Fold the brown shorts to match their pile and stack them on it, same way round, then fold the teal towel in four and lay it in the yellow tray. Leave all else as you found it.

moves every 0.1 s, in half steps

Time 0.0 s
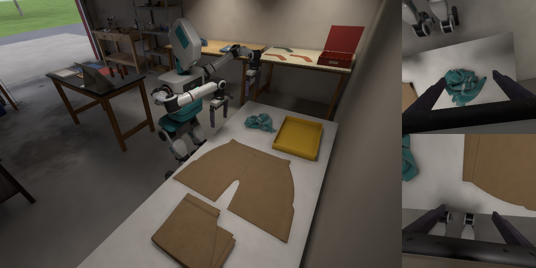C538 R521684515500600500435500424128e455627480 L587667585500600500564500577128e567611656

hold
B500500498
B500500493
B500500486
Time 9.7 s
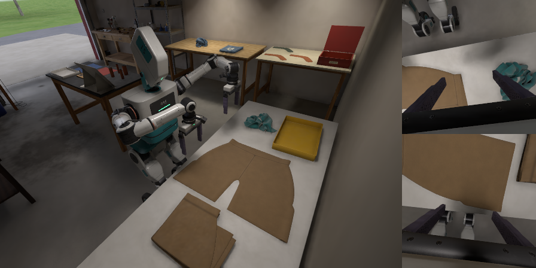C538 R479684457500600500439500421128e414627419 L541667530500600500560500580128e519611599

B500500520
L500500497 B500500513
R499500498 B500500507
hold
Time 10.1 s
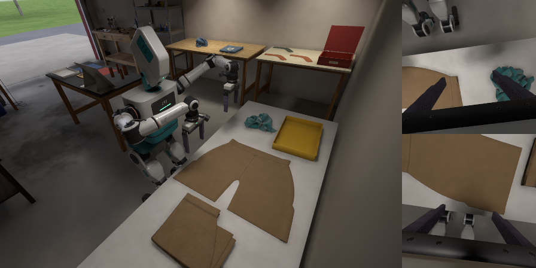C538 R481684460500600500442500419128e419627419 L542667534500600500558500582128e516611604

hold
hold
hold
R494500495500506500460 L501500494500494500460
R489500488500514500460 L500500487500486500460
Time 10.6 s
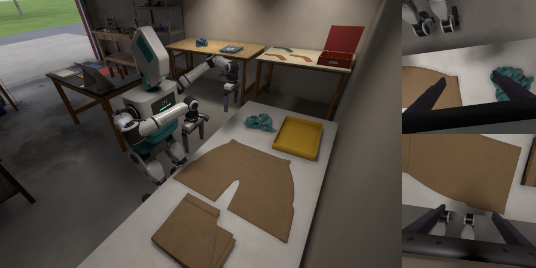C538 R481684459500600500441500420128e418627419 L542667534500600500556500583128e516611603

R481502482500522500460 L500502480500478500460
R475502477500530500500 L501504474500472500500
R472502473500532500500 L501508472500468500460
R473504475500532500460 L498510471500468500460
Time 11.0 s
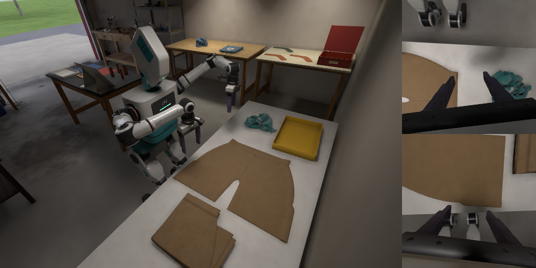C538 R476684455500600500425500433088e412627415 L542668529500600500538500592068e517610598

R475506477500532500460 L499512473500468500476
R475506477501532502478 L501512474500468500500
R477508477501532502500 L500516477499468498500e500492480
R477510477500532500500 L500518477499468498500e500492483
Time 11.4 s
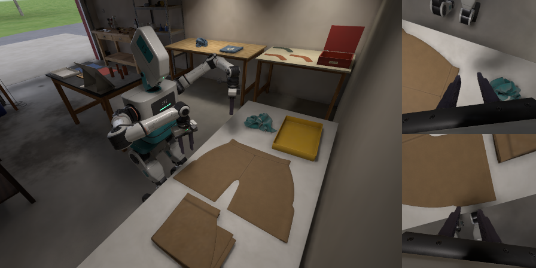C538 R470686450500600501411500454045e405628412 L542671523500600500514500599044e517608593

R477510480498532501500 L500520477500470500500e502496479
R478510481498532501500 L500522477498470501500
R480512480500532500500 L500524477498468501500
R480514480500532500500 L502526479500468500500
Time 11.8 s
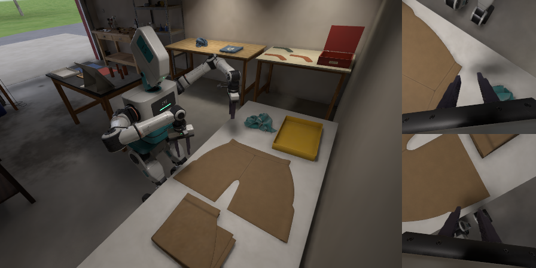C538 R465688445500600500403500477045e399629410 L542676518500600500490500600044e518608589

R480516480500532500500 L500528480500468500500
R481516482500532500500e475502494 L501530482499468498500
R482518483500532500500e476500495 L501532482499468498500
R484518485500532500500 L500532480500470500500
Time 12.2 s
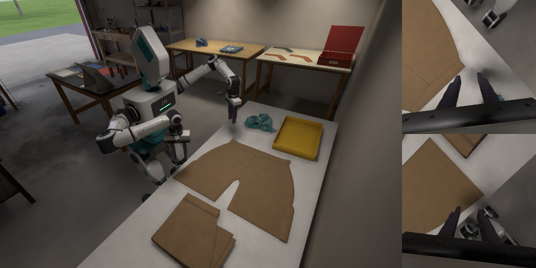C538 R461692441500600500400500502045e393630409 L542682514500600500466500594044e518609585

R484520485501532502500 L500536483500470500500
R485520484501532502500 L501536484500468500500
R486522485500532500500 L501538484500468500500e510520487
R486524485500532500500 L501540484500468500500e512522486
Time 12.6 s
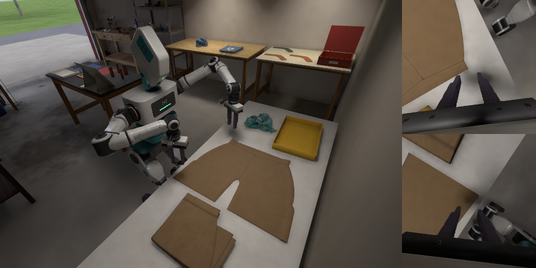C538 R457696438500600500404500526045e389632408 L542690510500600501445499583044e520612580

R486526485500532500500 L501542484499468498500
R485526486500532500500 L501542484499468498500
R486528488500532500500 L499544486500470500500
R489532488500530500500 L502546486500472500500e509524486
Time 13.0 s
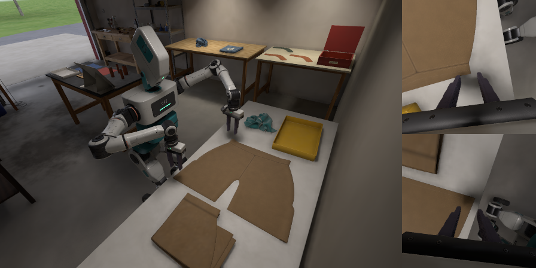C538 R454702435500600500413500549045e385635407 L542700507500600501426500567044e522615576

R492540489500522500500 L502554489500480500500e514536492
R492546493500510500500 L498556491497490500500
R495540496500504500500 L499546496499496498500
R496528498 L500530497500498500500
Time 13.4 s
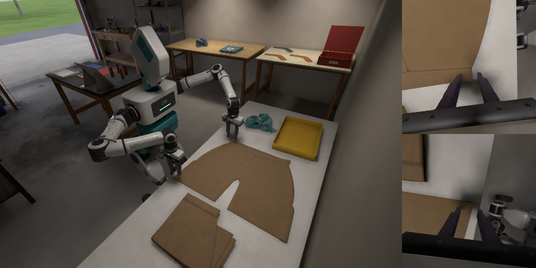C538 R453711433500600501419500558045e383639406 L542711505500600500420500560044e524622574

R499514498 L500514497
hold
hold
hold
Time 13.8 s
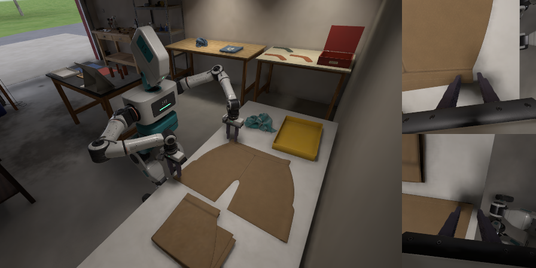C538 R453713433500600501419500559045e383639406 L542713504500600500419500559044e524623574

R500502500 L500504500
R500508500 L500508500
R500514500 L500514500
R500516500 L500516500
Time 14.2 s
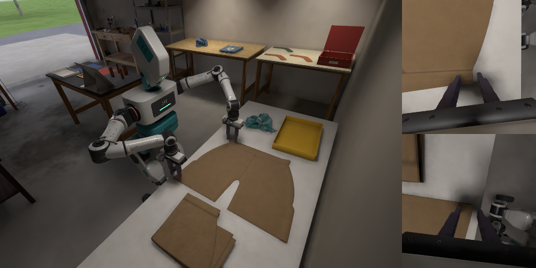C538 R453715433500600501419500558045e383640406 L542715504500600500419500559044e524623573

R500518500 L500518500
R500518500 L500518500
R500518500 L500518500
R500514500 L500514500
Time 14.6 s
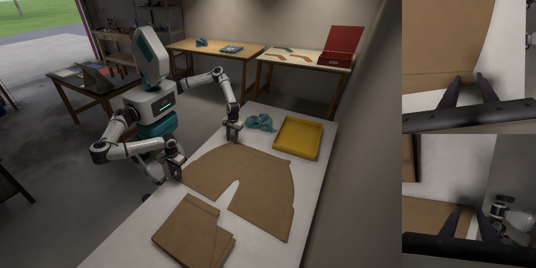C538 R453719433500600500419500558045e383642406 L542718504500600500419500559044e525625573

R500510500 L500512500
R500512500
hold
R500510500501500502500
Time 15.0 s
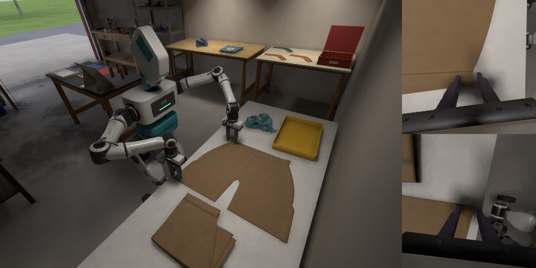C538 R453719433501600499419501559045e383642406 L542718504501600499419501559044e525625573

L500512500
R500510500501500502500
hold
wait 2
R500508500502500503493 L498510501501500502493
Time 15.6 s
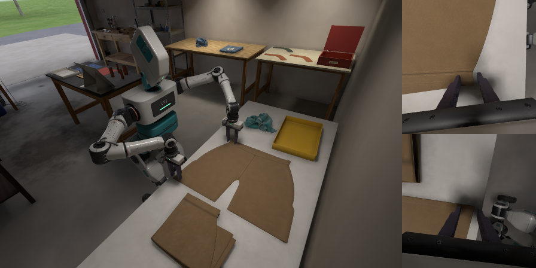C538 R453719433501600499419501559045e383642406 L542718504501600499419501559044e525625573

R500506500 L498506501
R500504500
L500506503502500503493
R498506501501500502493 L500506503
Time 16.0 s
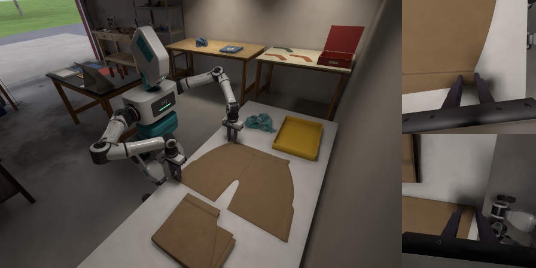C538 R453719433500600500419501559038e383642406 L542718504501600499419501559032e525625573

L500506503501500502493
R496506501501500502493
L498506504501500502493
R497506500501500502493
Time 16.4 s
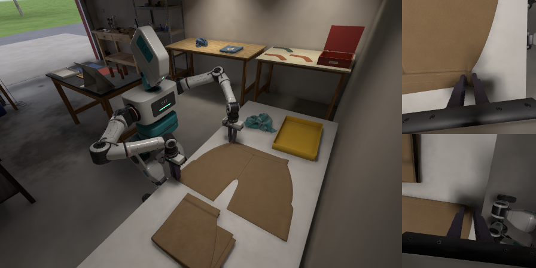C538 R453719433501600500419501559025e383642406 L542718504501600499419501559019e525625573

L498506504503500500493
R497506500501500502493
L500508503501500502495
R497506500501500502496
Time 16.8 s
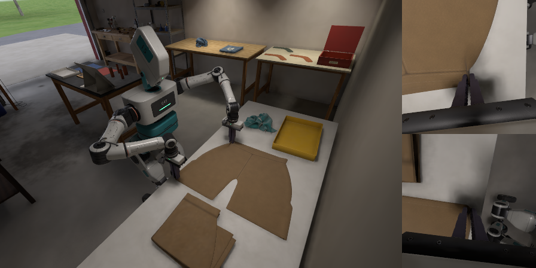C538 R453719433501600500419501559012e383642406 L542718504501600499419501559007e525625573

L500506503501500502497
R497506500500500503497
hold
hold
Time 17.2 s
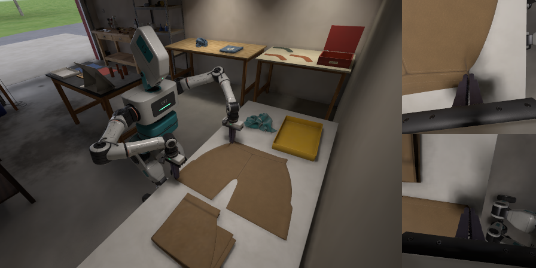C538 R453719433501600499419501559003e383642406 L542718504501600499420501559004e525625573

R494496502501500502500 L496500505
R491484504 L493492508
R489468508e494482502 L490478510
R484454512e490474503 L487468512
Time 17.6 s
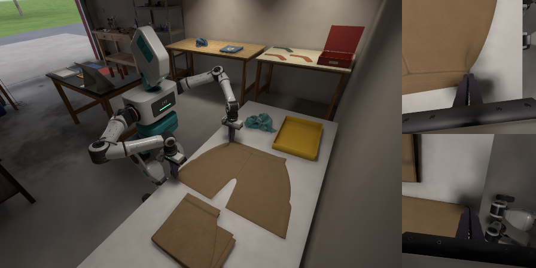C538 R452715434500600500419500559003e382640406 L541716505500600499420501559004e525624575

R480450513502500503500 L481468514502498503500
R476452515505500506500 L476470518505500506500
R473456518506500511500 L473472521506500508500
R472456519507500512500 L470472523507500510500e493480508
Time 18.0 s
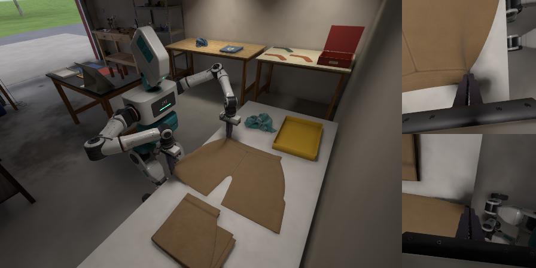C538 R447705438496600503419495559003e380636407 L536709509497600502419496559004e524621578

R470456520507500512500 L464474525507500510500
R468460521507500512500 L462476526508500507500
R468462521508500511500 L459480529506500508500
R467462523508500511500 L457480530507500510500
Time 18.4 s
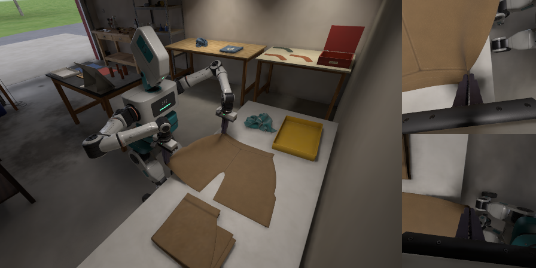C538 R440695443488599509420486558003e379633407 L527704515491599506420489559004e523617582

R467466523507500510500 L457482533507500510500
R467468523506500511500 L456486531506500508500
R470474520506500511500 L461490527505500506500
R478480517505500506500 L467492523505500506500
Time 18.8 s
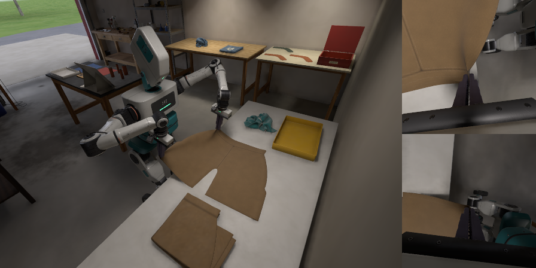C538 R433688448482597513421477557003e378631408 L518701521486598510421482558004e522616587

R483486510504500505500 L476494518
R488490507 L484496512502500503500
R494496505
R498500501501500502500 L498500501
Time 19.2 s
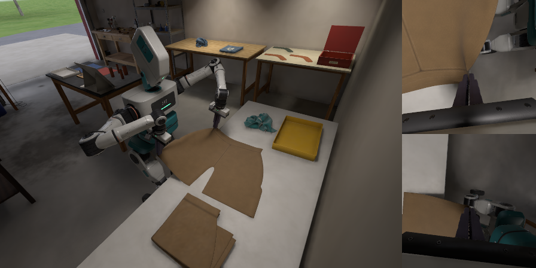C538 R431686449480597515422475557003e377631408 L515700524483598512421479558004e522615589

hold
hold
hold
hold
R506488495500498503500 L502496499501500502500
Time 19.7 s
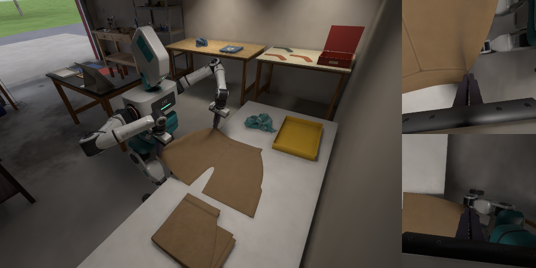C538 R431686449480597516422474557003e377631408 L515700524483598512421479558004e522616589

R516476491502498503500 L506490498502498503500
R530462483504500505500 L512484496504498505500e496490485
R537452477504500505500e537474509 L514478495505500506500e497492480
R543448475504498505500e541466511 L518476494506500505500
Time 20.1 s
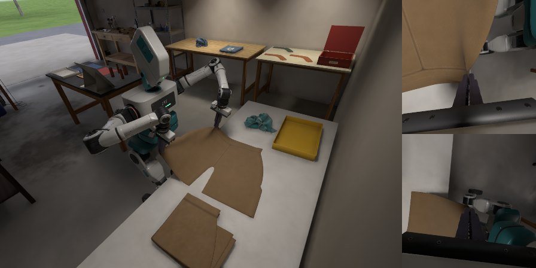C538 R436678446476596518422470556003e383628408 L517696523480597514422475557004e521614586

R545450473504498505500e542458516 L518480494508498507500
R548454471504498505500e543448523 L517482492506498508500
R550456470502498506500e543448527 L517482492505498506500
R551458469502498506500e549452531 L517482492505498506500
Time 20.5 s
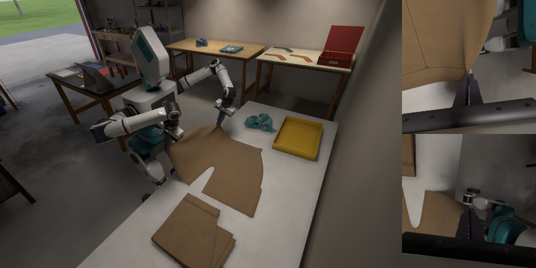C538 R447668439472594521423465554003e393617413 L521692521475595518422469555004e521614581

R551462469504498505500e551454534 L516484491506498505500
R552466466502500503500e552458539 L517486490506500505500
R553468465502500503500e559466541 L517486490505500506500
R549472468502498503500e559468545 L514488492505498506500
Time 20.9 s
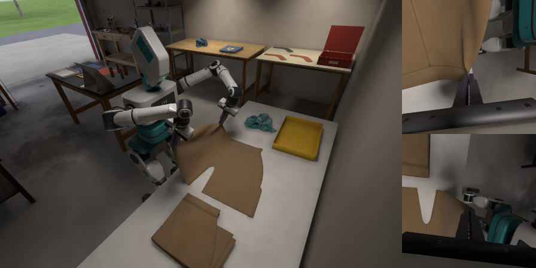C538 R458660432469592524424461552003e405609421 L524689519470593522424463553004e521615575

R541478474e553464550 L511490492504498505500
R528486481498500501500e542470546 L508494494502500503500
R520490487e532478536 L505496496
R511494492500498500500e517488520 L503498498503500500500
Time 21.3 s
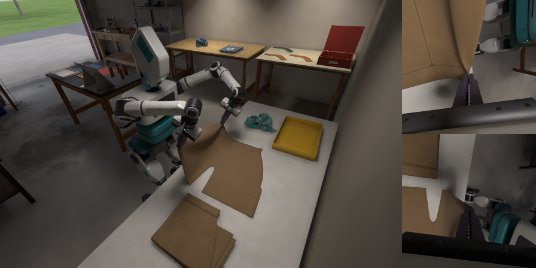C538 R465656427467591524424459551003e415603430 L526687518467592523424460551004e521616571

R503498498
hold
hold
hold
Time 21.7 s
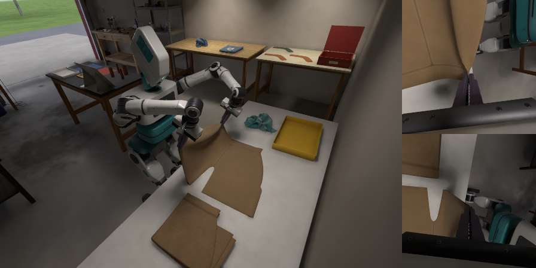C538 R466656427467591524424460551003e416602431 L526687518467591524424459551004e521616570

B501500500
B508500500
B522500501
B537500502
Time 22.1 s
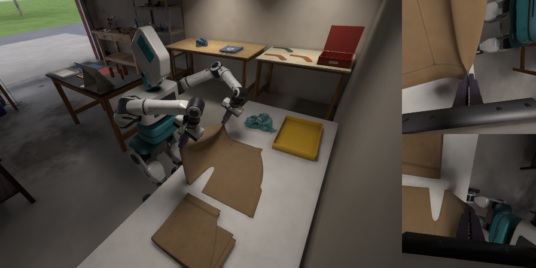C538 R468656425468592523424460551003e419602428 L529687516468592524424460551004e525616568

B548500503
B555500504
B557500504
B554500503
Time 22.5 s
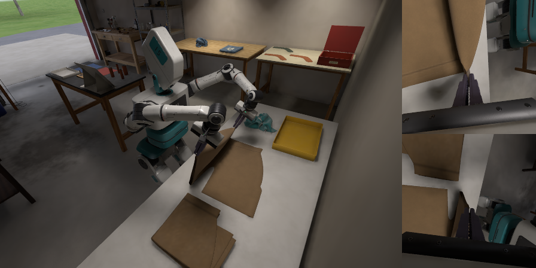C538 R489656412467591523423460550003e439602415 L548687503467591524424459550004e543616556

B546500503
B535500502
B520500501
hold
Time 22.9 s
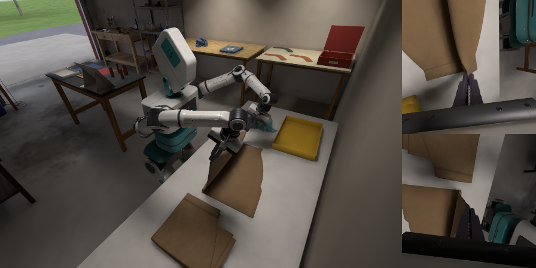C538 R503656403466591524423459549003e453602406 L562687495466591524424459549004e556616548

hold
hold
hold
hold
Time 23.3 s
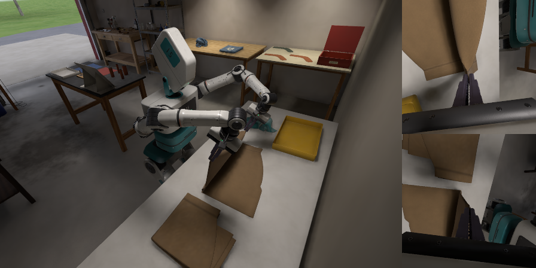C538 R503656403467591523423460549003e452602406 L561687495467591524423459550004e556616548

hold
hold
hold
hold
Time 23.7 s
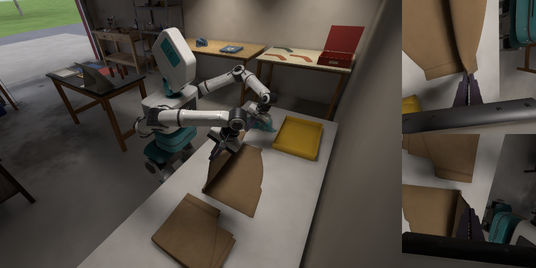C538 R503656403467591523423460549003e453602406 L561687495467591524423459550004e556616548

hold
hold
hold
hold
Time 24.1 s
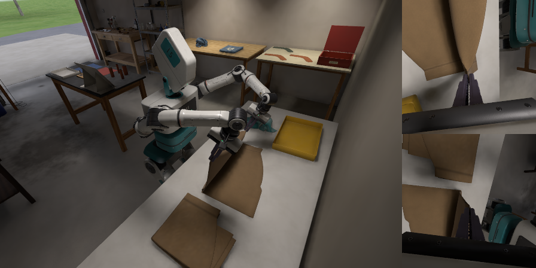C538 R503656403467591523423460549003e453602406 L562687495467591524423459550004e556616548

hold
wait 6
R510506493499500498500 L503504498
R520514487498500497500 L508508494
R533526477495500494500 L514512489499500498500
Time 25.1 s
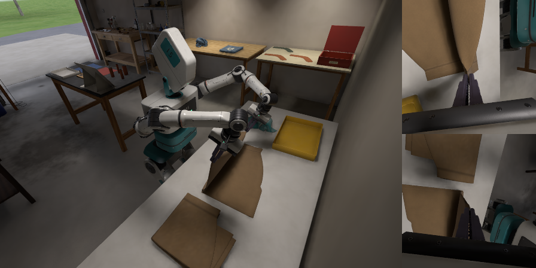C538 R505657402468592523423461550003e454603406 L562688494467591524423459550004e556617547

R543534470493502490500 L518516487
R546540468492502489500 L519520486499502498500
R549542468492500489500 L519522486499502498500
R547542469492500489500 L519522486
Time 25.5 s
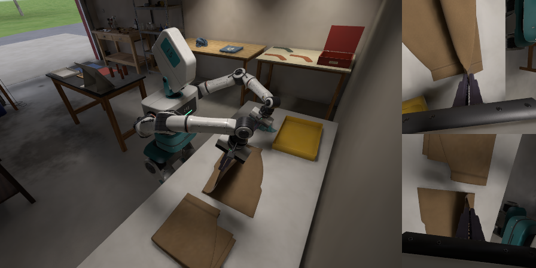C538 R514666395475595518420469552003e460609407 L566692491468592523423460551004e556620543

R543544470492502489500 L519520488498500497500
R541546471493502488500 L516522488
R541548471493500488500 L516522488
R541550474492500489500e511530494 L517524490499502498500
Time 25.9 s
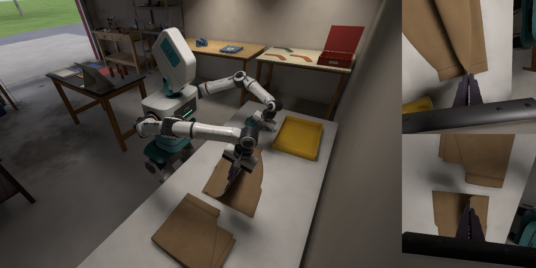C538 R523676388483598513419478554003e465615406 L570697488469592522423462551004e557623539

R537552477492500489500e508534487 L517526490498502497500
R535554476492500489500 L514526489
R533554477493500490500 L514526489499500496500
R533556480493500490500 L514526492
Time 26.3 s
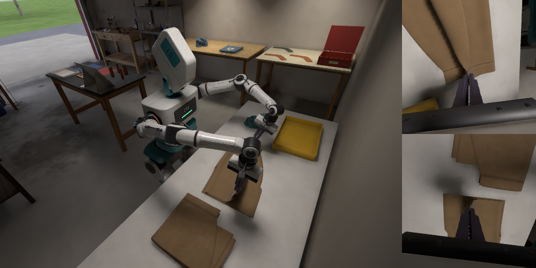C538 R531688383490599507418487555003e468622405 L573702486471593521423464552004e557627536

R531556481493500490500 L512526493498500497500
R528558481494500492500e508540494 L513526490498500497500
R527558482494500492500e505538494 L514526492498500497500
R527560482494500489500 L512528493498500497500
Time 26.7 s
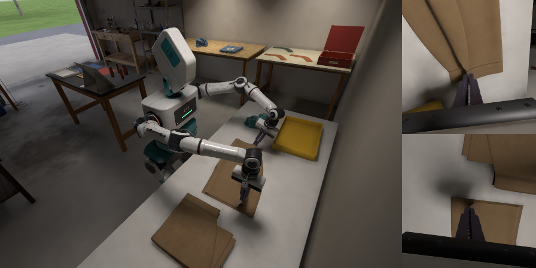C538 R537701379496600503417495556003e470630404 L576708484473594520422466553004e557630534

R525558486494500489500 L511526494
R519554488494500492500 L508524497498500497500
R516546491495500494500 L506520495
R512532493 L505514496
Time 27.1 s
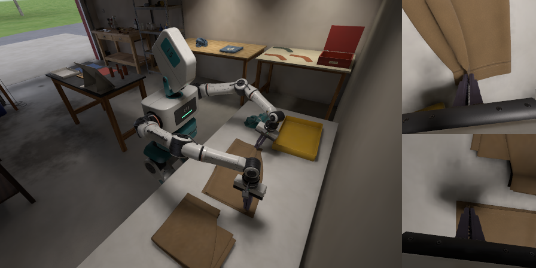C538 R541712376502600499417502556003e470636403 L578713483475595519421469553004e558633533

R506522495498500497500 L503510498
R503510498 L502506499
hold
hold
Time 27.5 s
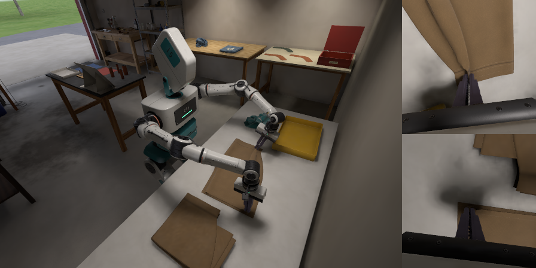C538 R542715376503600498417504556003e471637403 L578715483475595519421469553004e558634533

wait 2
R500500500500500500540 L500500500500500500540
R500500500500500500540 L500500500500500500540
R500500500500500500540 L500500500500500500540
R500500500500500500540 L500500500500500500536
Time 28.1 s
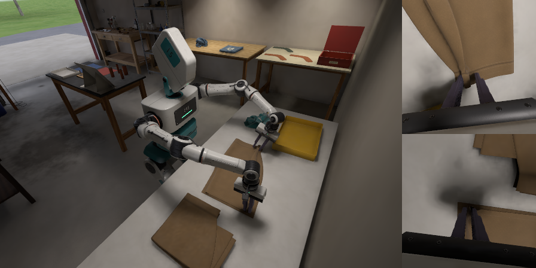C538 R542715376503600498417503556025e471637403 L578715483475595519421469553042e558634533

R500500500500500500533
hold
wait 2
R502502499 L502500499499500498500
R505502496499500498500 L503500498496500495500
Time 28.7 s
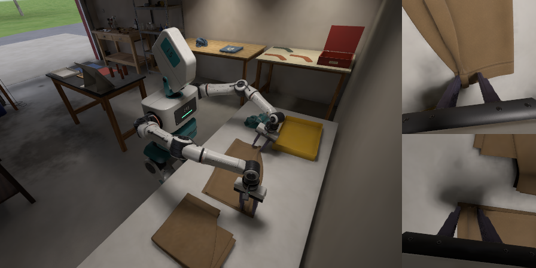C538 R542715376503600498417504556047e471637403 L579715483475595518421469553046e558634533

R509500496498500497500 L509498496494500492500
R512498493495500494500 L512498493493500490500
R516500491495500494500 L514498489492500489500
R514498489495500494500 L514498489492500486500
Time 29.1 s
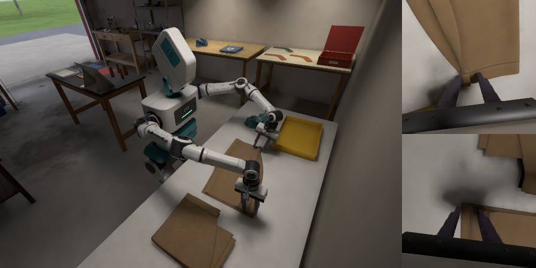C538 R545715374506600495417508556047e471637403 L581715481482598513419478555046e558631536

R514498492497500492500 L514498492490500487500e500480517
R511498492495500494500 L512496493493500490500
R510500493496500495500 L510496493494500492500
R508500494 L506500495495500494500
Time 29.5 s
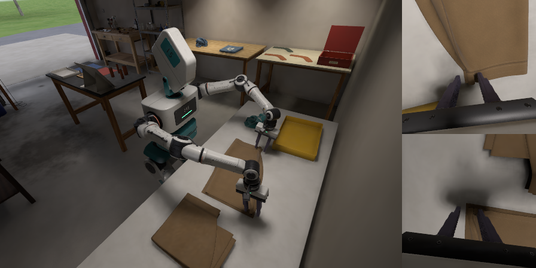C538 R547715372511599492418513555047e470637403 L583714479490599507418488556046e558628539

hold
hold
hold
hold
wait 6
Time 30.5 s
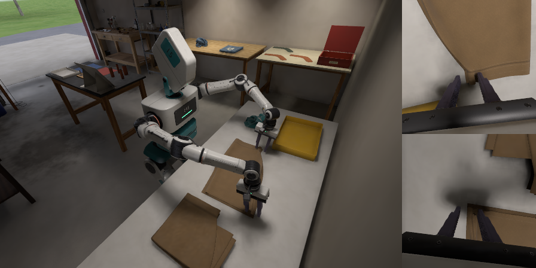C538 R548715372511599492418513555047e471637403 L584714479491599506418489556046e558627540

R506500498498500497500 L503500498499500498500
R511500494496500495500 L505500496498500497500
R517500492494500492500 L509498496496500495500
R523500490493500490500 L514498492495500494500
